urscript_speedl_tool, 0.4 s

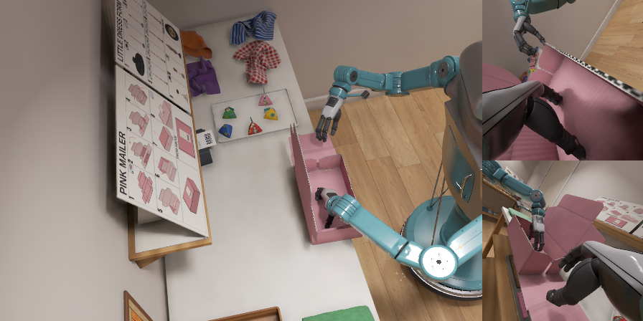R 149 1346 1064, -14 89 -44, -60 -43 -68, 51, tips 15 14 125, 21 79 126, 4 80 126. L 108 1419 795, -27 96 -1, 12 2 -99, 96, tips 13 10 124, 20 -103 125, 4 -101 125. Base. Camera 2213, -10 80 59, 99 12 0

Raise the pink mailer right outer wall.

speedl(in_tool([0.019, -0.088, 0.003, 0.03, -0.60, -0.96]), a=5) # right
rq_move(122) # right
set_thumb([0.000, -0.004, 0.000]) # right
set_index([-0.001, 0.006, 0.000]) # right
set_middle([0.000, 0.000, 0.000]) # right
speedl(in_tool([0.000, 0.000, 0.000, 0.00, 0.00, 0.00]), a=5) # left
rq_move(42) # left
set_thumb([0.000, -0.021, 0.005]) # left
set_index([-0.002, 0.014, 0.004]) # left
set_middle([0.000, 0.006, 0.000]) # left
set_base([0.000, 0.000, 0.000])
